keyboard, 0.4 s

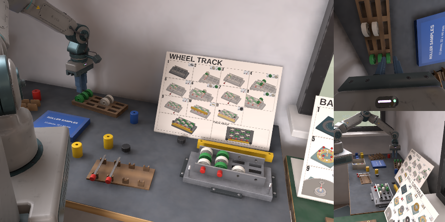R -303 563 1128, 1 100 0, -39 0 -92, 20. Base. Camera 648, 3 50 87, 100 -7 0

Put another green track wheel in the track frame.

> a14 f7 w9
